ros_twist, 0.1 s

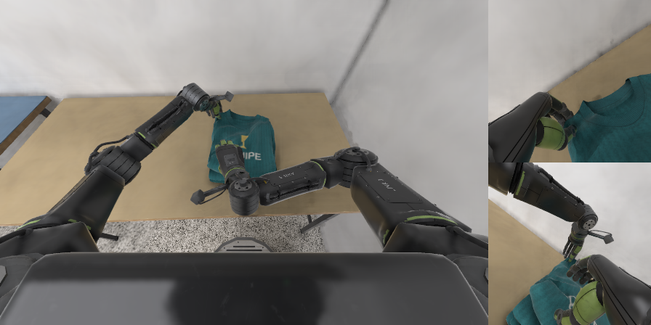R 398 75 159, 45 19 -87, 85 21 49, 60, tips 15 9 124, 21 84 126, 4 84 125, -13 85 122, -28 86 109. L 655 112 124, 7 -14 -99, -100 0 -7, 0, tips 17 -46 122, 22 -60 126, 4 -55 124, -12 -52 122, -28 -54 109. Base. Head 0 57. Camera 94 1 626, 54 0 -84, 0 -100 0

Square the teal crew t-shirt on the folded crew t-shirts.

right_twist: {linear: {x: -0.022, y: 0.062, z: -0.022}, angular: {x: -0.02, y: -0.06, z: -0.02}}
right_gripper: {position: 0.060}
right_thumb: {thumb_x: 0.000, thumb_y: 0.000, thumb_z: 0.000}
right_index: {index_x: 0.000, index_y: 0.000, index_z: 0.000}
right_middle: {middle_x: 0.000, middle_y: 0.000, middle_z: 0.000}
right_ring: {ring_x: 0.000, ring_y: 0.000, ring_z: 0.000}
right_little: {little_x: 0.000, little_y: 0.000, little_z: 0.000}
left_twist: {linear: {x: 0.000, y: 0.000, z: 0.000}, angular: {x: 0.00, y: 0.00, z: 0.00}}
left_gripper: {position: 0.000}
left_thumb: {thumb_x: 0.000, thumb_y: 0.000, thumb_z: 0.000}
left_index: {index_x: 0.000, index_y: 0.000, index_z: 0.000}
left_middle: {middle_x: 0.000, middle_y: 0.000, middle_z: 0.000}
left_ring: {ring_x: 0.000, ring_y: 0.000, ring_z: 0.000}
left_little: {little_x: 0.000, little_y: 0.000, little_z: 0.000}
cmd_vel: {linear: {x: 0.000, y: 0.000}, angular: {z: 0.00}}
head: {pan: 0.00, tilt: 0.00}
